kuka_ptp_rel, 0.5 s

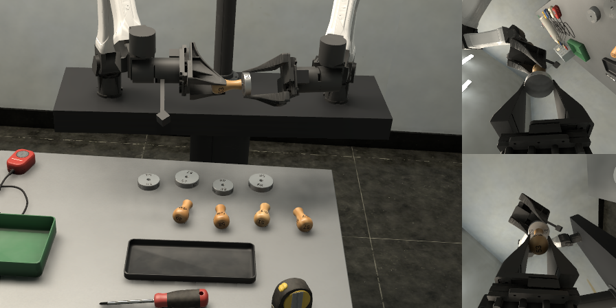R joints 21 0 145 -56 19 -61, 358 -27 239, -3 100 0, -47 -1 -88, 33. L joints 17 5 138 -54 25 55, 347 35 244, 15 -99 1, 58 8 -81, 52. Camera 1859 -113 1035, -84 7 -54, 4 100 5

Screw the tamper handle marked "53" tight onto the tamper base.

R: PTP_REL {A1 -2.02, A2 3.47, A3 -9.84, A4 6.36, A5 -4.70, A6 57.43}
R: GRIP(30.5)
L: PTP_REL {A1 3.56, A2 -11.01, A3 5.34, A4 4.88, A5 1.52, A6 -58.66}
L: GRIP(47.6)
